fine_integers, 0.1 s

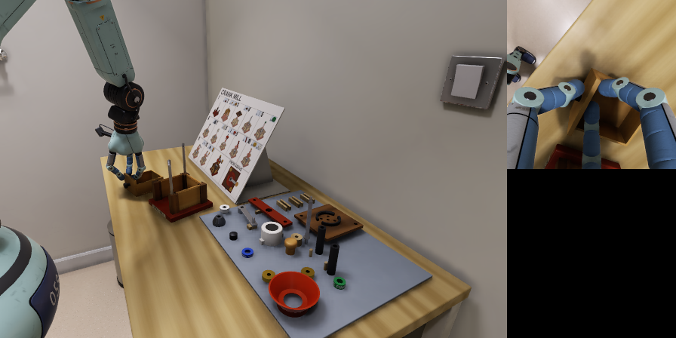R 267 413 53, -6 21 -98, 97 25 -1, 19, tips 0 -17 146, 15 8 147, -16 9 147. Base. Camera 210 -494 428, 43 81 -39, 89 -46 3
26718,41290,5293,-18156,-23340,-1850,1915,0,-1743,14629,1499,846,14651,-1556,921,14657,0,0,0

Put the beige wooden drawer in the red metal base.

26842,41142,5267,-18880,-24411,-437,1945,0,-1777,14607,1460,849,14650,-1537,938,14663,-7,1,0
